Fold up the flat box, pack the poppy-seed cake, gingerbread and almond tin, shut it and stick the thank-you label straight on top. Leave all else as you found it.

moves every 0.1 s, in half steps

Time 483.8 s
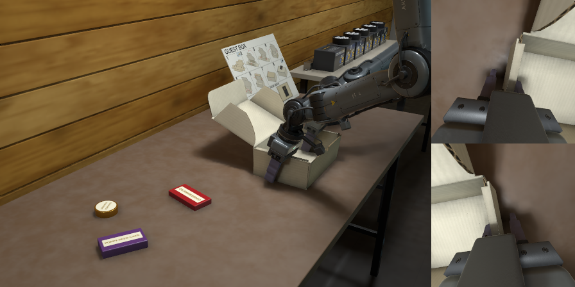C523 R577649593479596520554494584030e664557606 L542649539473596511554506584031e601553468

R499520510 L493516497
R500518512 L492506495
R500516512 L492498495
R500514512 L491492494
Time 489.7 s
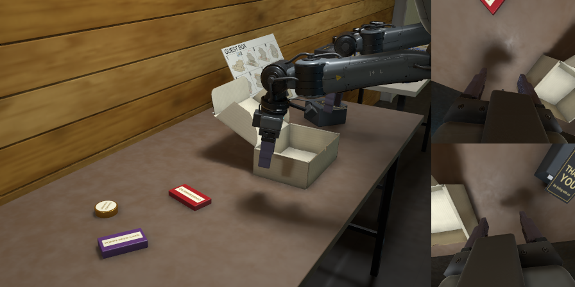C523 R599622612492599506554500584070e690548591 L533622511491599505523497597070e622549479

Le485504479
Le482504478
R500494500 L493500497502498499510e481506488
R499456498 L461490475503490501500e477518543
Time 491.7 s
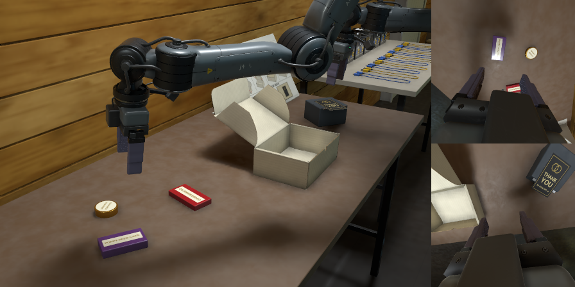C523 R598599612491599506554500584070e693547596 L455600463488599508460488591080e547549486

L485496491500496500500
hold
hold
hold
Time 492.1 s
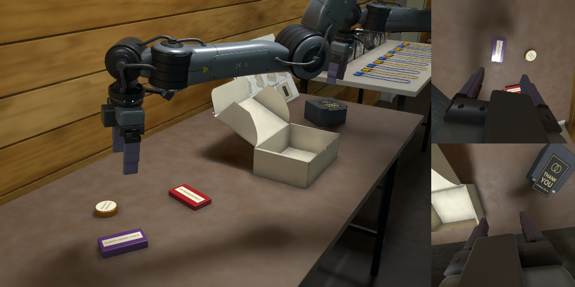C523 R599599612492599506554500584070e693547596 L455601463489599508459488591080e545548485

hold
R500498500
hold
hold
hold
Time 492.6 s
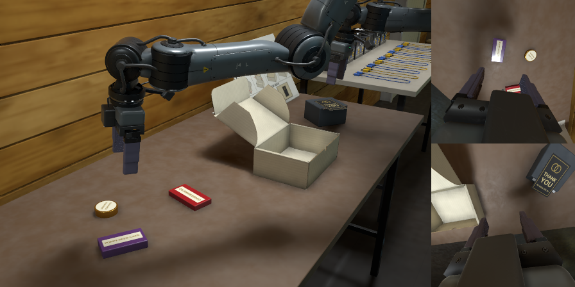C523 R599598612492599506554500584070e693547596 L455601463489599508459488591080e545548485

R500504500 L500504500
R500516500e502514496 L500516500e499514498
R500530500e502532496 L500530500e499532498
R502542499e502542499 L502542499e502542499
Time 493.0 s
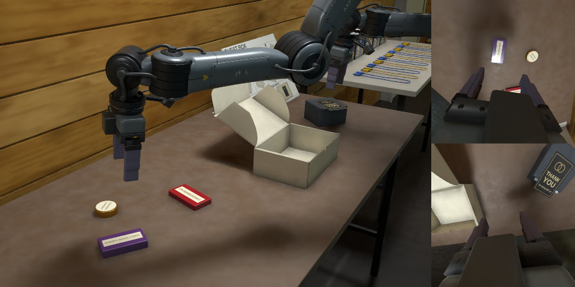C523 R599603612491599506554500584070e693551595 L455606463489599508459488591080e545551485

R500550500e501540497 L500550500e502542496
R500546500e501538497 L500546500e501540497
R500540500e500538500 L500540500e502540499
R500540500e501538502 L500540500e500540500
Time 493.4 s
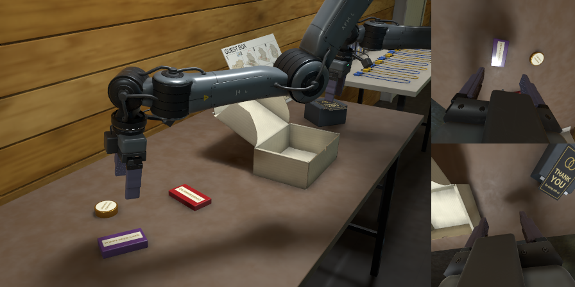C523 R599614612491599506554500584070e693560595 L455616463488599508459488591080e546560484

R500538500e501540502 L500538500e500540500
R500538500e500540500 L500538500e500540500
R500534500e500540500 L500534500e498540501
R500522500e501536502 L500522500e498536504
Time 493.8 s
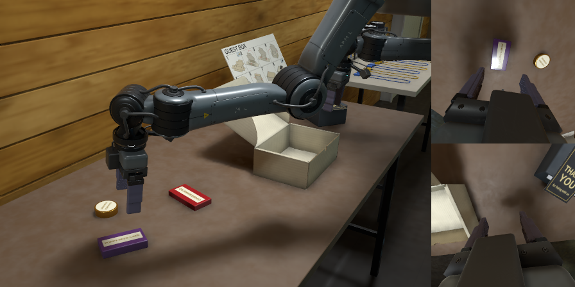C523 R599622612492599506554500584070e693569595 L455624463489599508459488591080e546569484

Re501518502
R498500501
hold
hold
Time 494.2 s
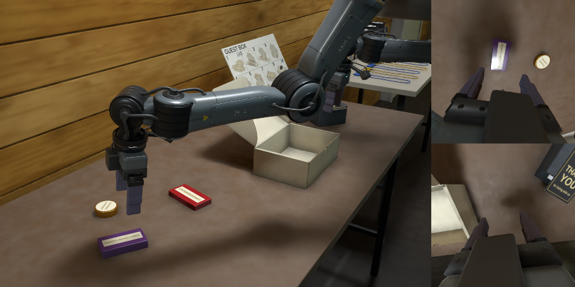C523 R599622612492599506554500584070e693571595 L455624463489599508459488591080e545571485

hold
L493530497497500495497
L485560495495500492500
L484570493492500491500
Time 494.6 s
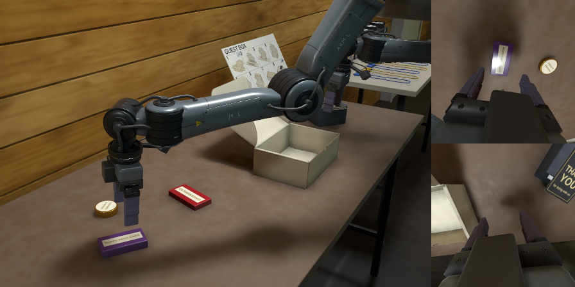C523 R599622612492599506554500584070e693571595 L453633462493600505459493591077e543570481

L486568492492500491500
L487568494494500490500
L488564496496500493497
L495552496496500498500
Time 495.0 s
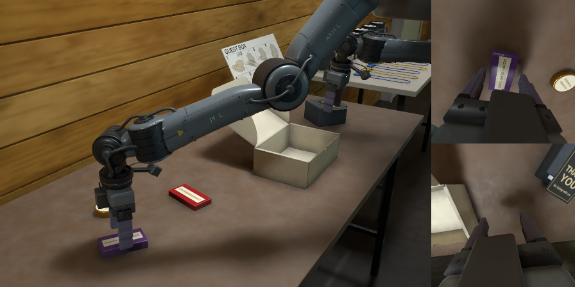C523 R598622612491599506554500584070e693571595 L450647461500600500459500591074e534562475

L501538497497500499497
L503522501
L500506500500500500497
hold
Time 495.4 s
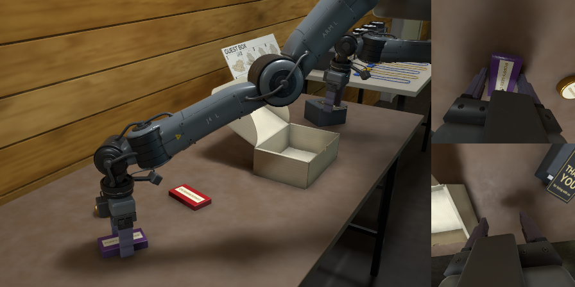C523 R599622612492599506554500584070e693571595 L450651460500600500459500591068e531560475

L500498500500500500497
hold
L500500500500500500497
hold
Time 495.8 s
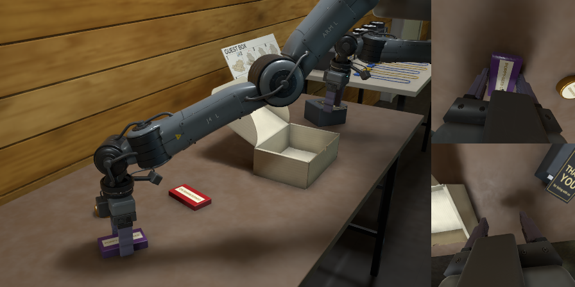C523 R599622612492599506554500584070e693571595 L450651460500600500459501591062e532560475

L500500500501500502497
hold
L500502500500500500497
hold
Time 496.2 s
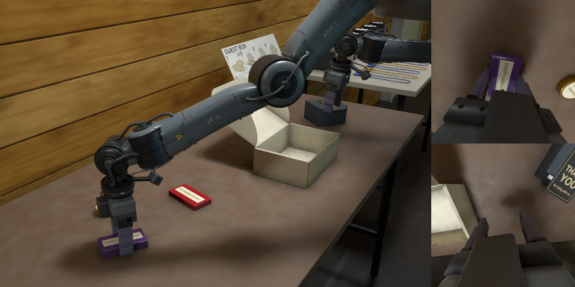C523 R599622612492599506554500584070e693571595 L450651460500600500459500591056e532560475

L498498501500500500497
L500500500
hold
Le501502509
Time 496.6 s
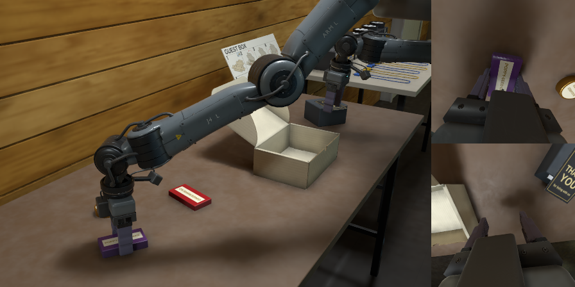C523 R599622612492599506554500584070e693571595 L450651460500600500459500591054e532560475

L498500501500500500497e502506518
L499500503e502508522
Le502508522
Le497502521
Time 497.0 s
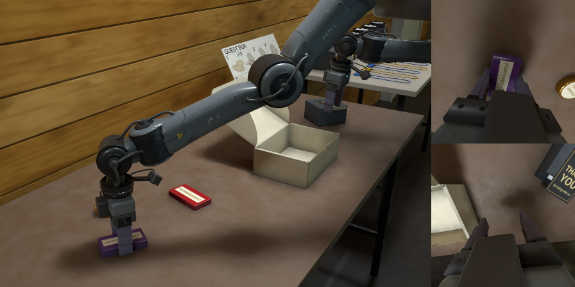C523 R599622612492599506554500584070e693571595 L450651461500600500459500591054e532561479

Le494498520
L498472501502500503500e512514523
L497430502505500508500e536534524
L498404501506500510500
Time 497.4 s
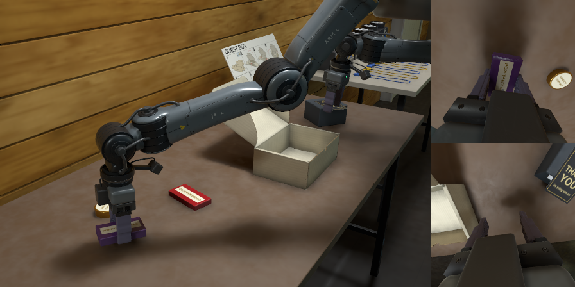C523 R599622612492599506554500584070e693571596 L450641461495600503459495591054e535565484

L499396503507500512500
L515412517506504510500
L542440537504510507500
L564470554500514504500
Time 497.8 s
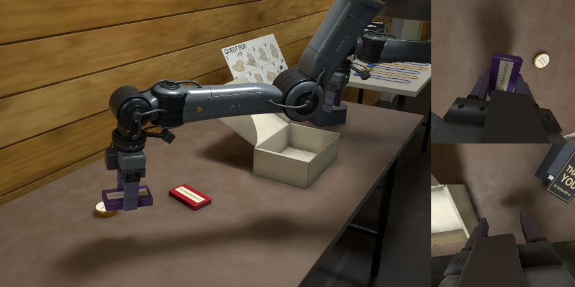C523 R598622612492599506554500584070e693571595 L456624466488599507464489593054e546572489

L575492564499516503500
L577500567498518501500
L577500567497518499500
L579500566497518499500
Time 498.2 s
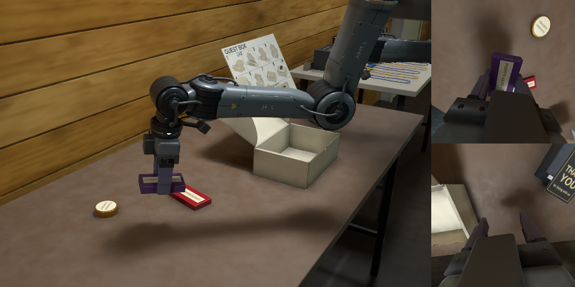C523 R599622612492599506554500584070e693571596 L473623481488599507476490597054e565579495

L579502566498518501500
L579502566500516500500
L579502566500516500500
L578500565498518501500
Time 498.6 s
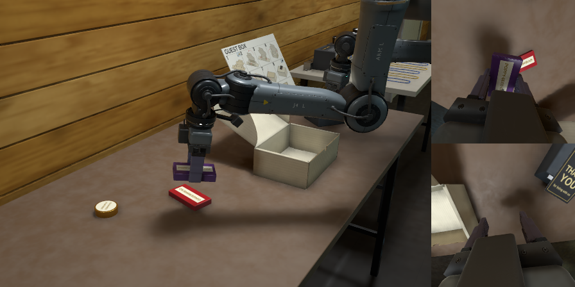C523 R599622612492599506554500584070e693571595 L491624496488599507489491599054e584582497

L578500565498518501500
L578500565498516501500
L576500566498516501500
L578500565500518500500
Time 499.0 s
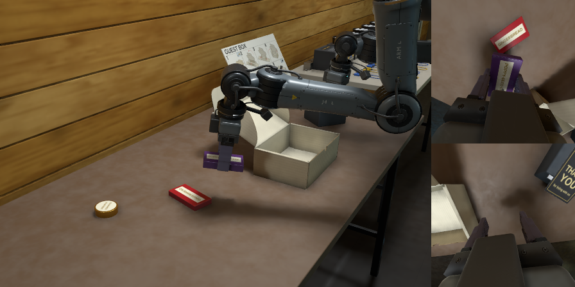C523 R599622612492599506554500584070e693571595 L508624510488599507503493600054e602580493

L578500565500518500500
L576500566498516501500
L575500564498516501500
L575500567498518501500
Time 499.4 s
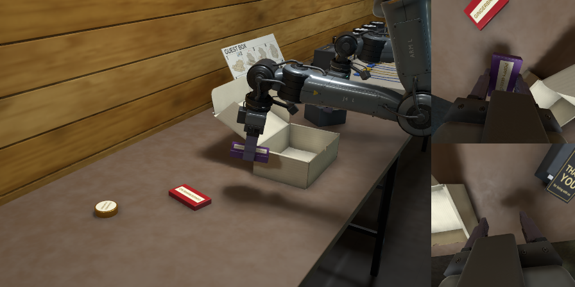C523 R599622612492599506554500584070e693571595 L526624525488599507516495599054e611577479

L572500573498518501500
L568500575500518500500
L567500576500518500500
L566500579498518501500
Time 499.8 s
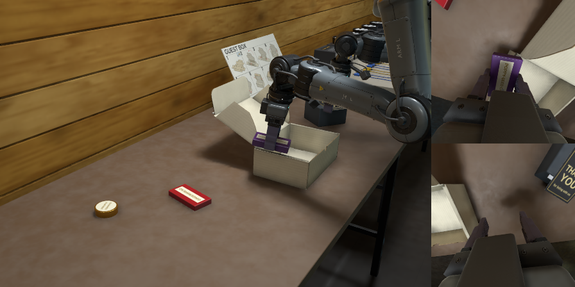C523 R599622612492599506554500584070e693571595 L542624542488599508529496596054e601575464

L563500578498518501500
L562500577498518501500
L563502578498516501500
L563500578498516501500
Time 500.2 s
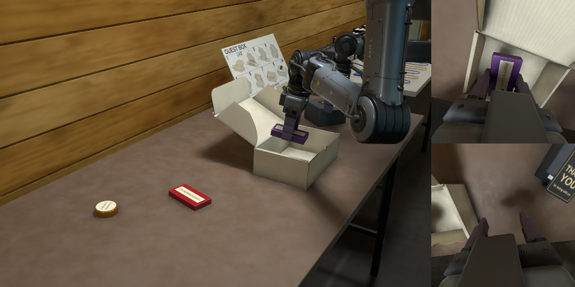C523 R599622612492599506554500584070e693571596 L557624559488599507541498591054e583577465

L561500580498518501500
L561500580497518499500
L561500580498518501500
L546500559498514501500
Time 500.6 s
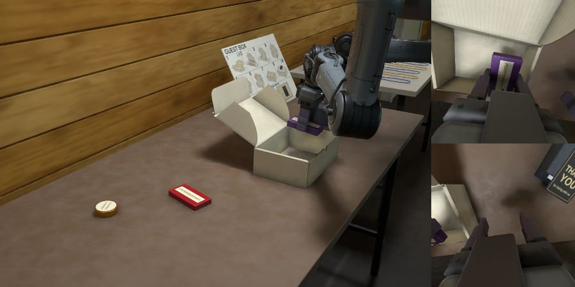C523 R599622612492599506554500584070e693571596 L571624576488599507554500584054e575580480

L518498524500506500500
hold
L498500497
hold
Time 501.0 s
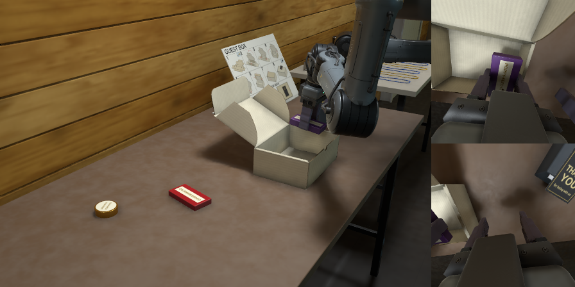C523 R599622612492599506554500584070e693571595 L572624577488599508555500584054e575581483

hold
hold
L498500501
L498500501
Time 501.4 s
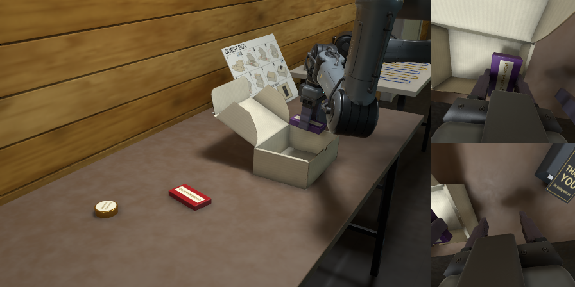C523 R599622612492599506554500584070e693571595 L572624577488599508555500584054e575581483

hold
hold
L500504500
L500528500497500495500
L500554500495500492500
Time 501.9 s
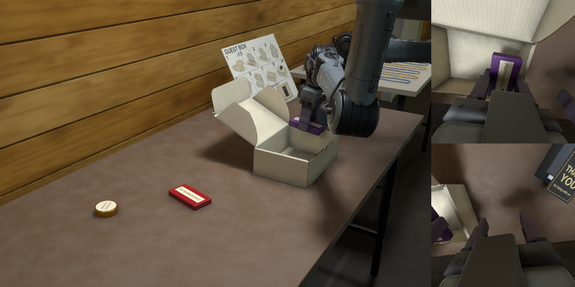C523 R598622612492599506554500584070e693571595 L571627577490599507554500584054e577581484

L503564501494500490500
L500564500494500490500
L498562501494500490500
L500560500495500492500
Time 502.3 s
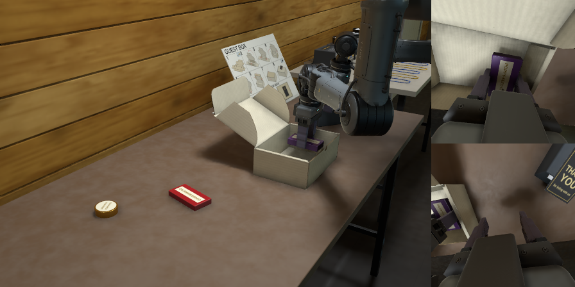C523 R599622612492599506554500584070e693571596 L571641577498600501554500584054e585582487

L500552500497500495500
L500540500499500498508
L500522500
hold
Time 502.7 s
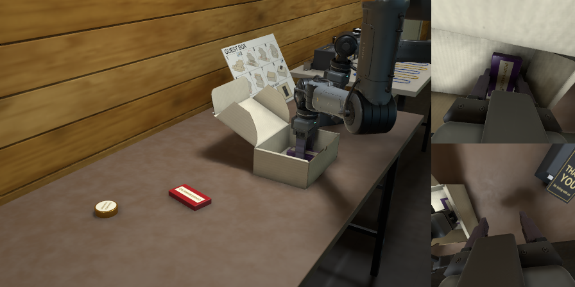C523 R599622612492599506554500584070e693571595 L571650577500600500554500584054e586582489

hold
hold
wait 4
L502500499
hold
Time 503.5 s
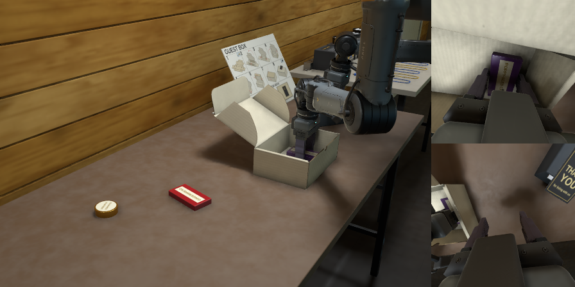C523 R599622612492599506554500584070e693571595 L572650577500600500554500584062e586582489

hold
hold
L498456501503500505500
L497412502507500512500
L493400500508500514500
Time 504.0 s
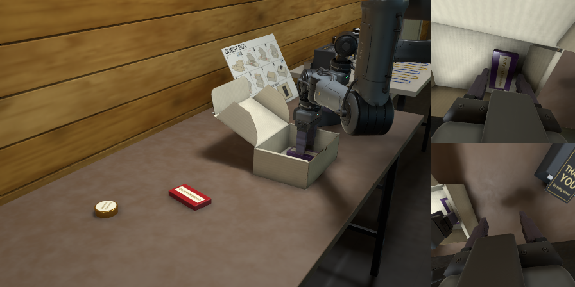C523 R599622612492599506554500584070e693571595 L572640578496600503554500584062e583582486

L490406495507500512519
L474430474505502508500
L454458446501504506500
L441480428499506503500
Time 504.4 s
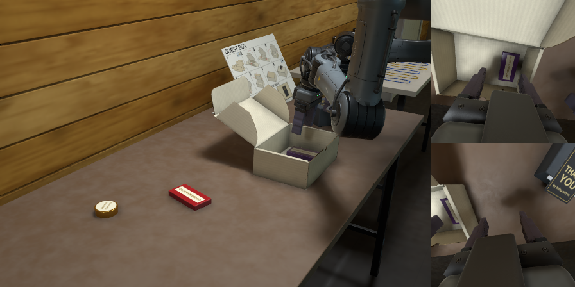C523 R599622612492599506554500584070e693571595 L566625572489599508556500583080e577580478

L436494424498508501500
L438500423498508501500
L436502424499506503500
L436500424499506503500
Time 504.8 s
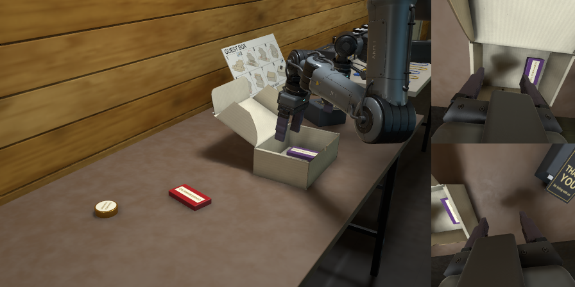C523 R599622612492599506554500584070e693571595 L551624555488599508560501580081e588577465

L435500425500506500500
L435500425498506501500
L435500425498506501500
L430500426499508503500
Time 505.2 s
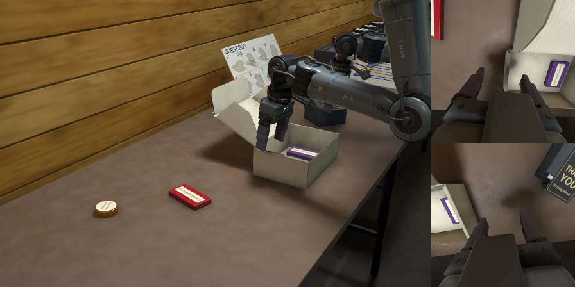C523 R599622612492599506554500584070e693571595 L537624537489599508564501576081e606576469

L429502431499506503500
L421502441498506501500
L413502451498506501500
L407500457498506501500
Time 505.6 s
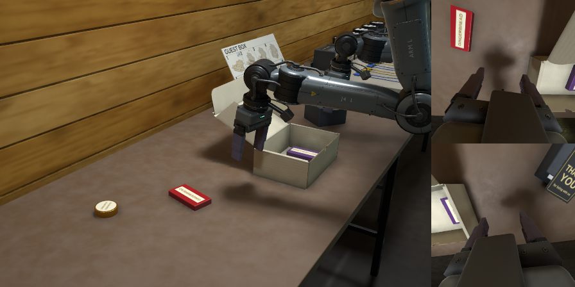C523 R599622612492599506554500584070e693571595 L520624524489599508568502573081e610578487

L406500459498506501500
L406500459498504501500
L406500459498504501500
L409502460498506501500
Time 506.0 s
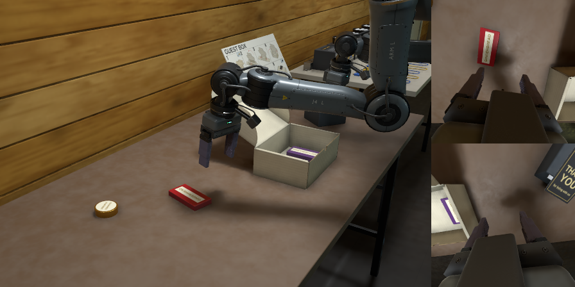C523 R599622612491599506554500584070e693571595 L500624514489599508571502570081e595581498

L415500461498506501500
L447500476
L484500493
hold
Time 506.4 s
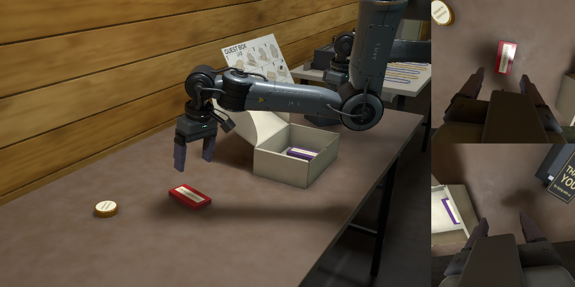C523 R598622612491599506554500584070e693571595 L488624509489599508573503568081e584582500

L503500501
L498504501498500501497
L496528505498500497500
L494556509495502492500
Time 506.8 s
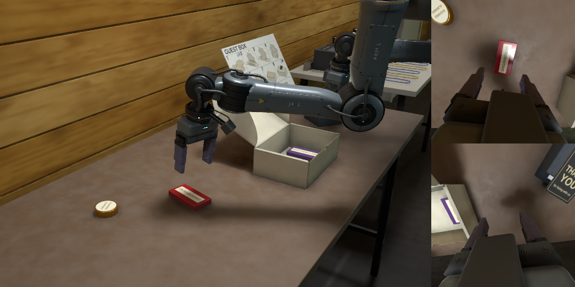C523 R599622612492599506554500584070e693571595 L488627509490599507573503568078e583582498

L491566513493502488500
L490566511494500490500
L492566510495500492500
L495564508495500492497
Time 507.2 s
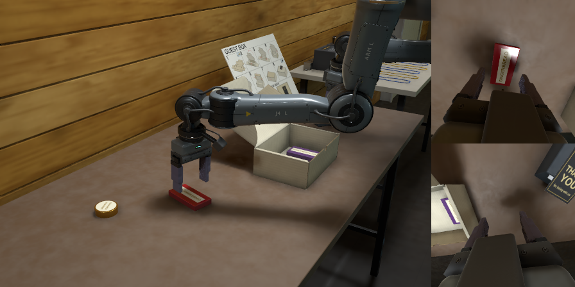C523 R599622612492599506554500584070e693571595 L486642511498600502574500567078e576581495

L496552505
L498536501500500500497
L500518500
L500506500500500500497
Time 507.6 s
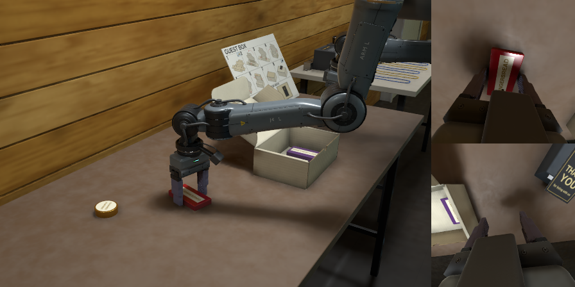C523 R599622612492599506554500584070e693571595 L485651512500600500574500568072e573581495

hold
L500498500500500500497
hold
L501500502500500500497
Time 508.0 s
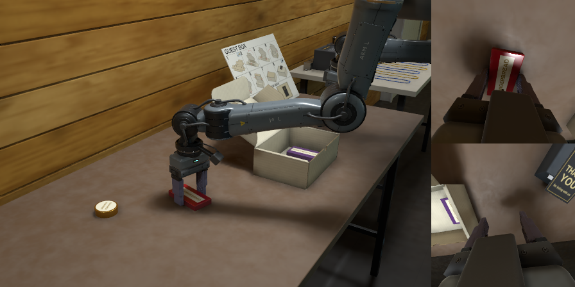C523 R599622612492599506554500584070e693571595 L485651512500600500574500568066e573581494

hold
L500500500500500500497
hold
L500500500500500500497
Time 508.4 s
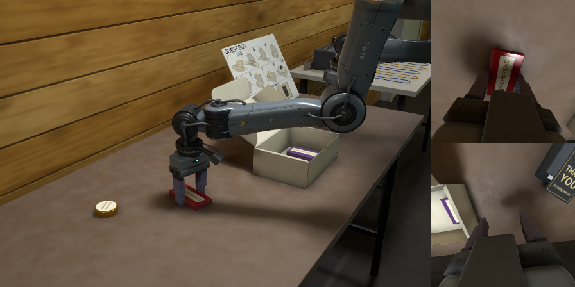C523 R599622612492599506554500584070e693571595 L485651512500600500574500568060e573581494

hold
L500494500501500502497
L498454501504500507500
L497414502506500510500
